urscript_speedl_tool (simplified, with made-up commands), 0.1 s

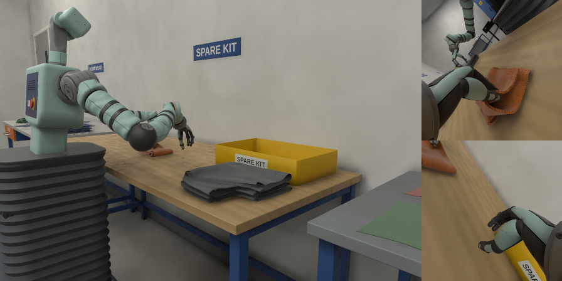R -112 243 1363, 7 99 12, 48 -14 87, 37, tips 13 14 104, 17 64 105, 3 64 105. L -328 305 1720, 11 97 -22, -19 24 95, 0, tips 12 -32 106, 15 -45 106, 3 -43 105. Base. Camera 349, 0 16 99, 100 0 0

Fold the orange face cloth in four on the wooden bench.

right: speedl(in_tool([0.000, 0.000, 0.000, 0.00, 0.00, 0.00]), a=5)
right: rq_move(138)
right: set_thumb([0.000, 0.000, 0.000])
right: set_index([0.000, 0.000, 0.000])
right: set_middle([0.000, 0.000, 0.000])
left: speedl(in_tool([0.005, 0.005, 0.005, 0.13, -0.11, -0.42]), a=5)
left: rq_move(253)
left: set_thumb([0.000, 0.000, 0.000])
left: set_index([0.000, 0.000, 0.000])
left: set_middle([0.000, 0.000, 0.000])
set_base([0.000, 0.000, 0.00])
